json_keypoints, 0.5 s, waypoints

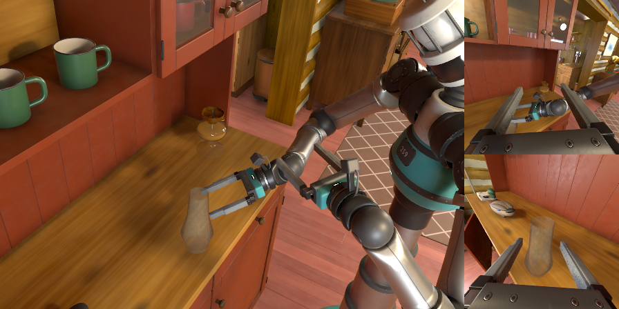R 527 -52 153, 91 17 -37, 18 -98 -1, 79. L 360 69 397, 31 -95 -7, -93 -32 18, 80. Camera 627 775 949, -14 -78 -61, -99 11 8
{"right": {"points": [417.7, -72.8, 196.9, 518.4, -3.7, 153.0, 536.2, -101.2, 152.2]}, "left": {"points": [322.1, 182.9, 404.9, 313.4, 53.2, 405.7, 406.3, 85.4, 387.4]}}

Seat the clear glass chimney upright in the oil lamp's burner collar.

{"right": {"points": [465.6, -65.2, 176.4, 566.3, 4.1, 132.5, 584.2, -93.4, 131.6]}, "left": {"points": [322.2, 183.1, 404.8, 313.4, 53.4, 405.6, 406.3, 85.5, 387.3]}}
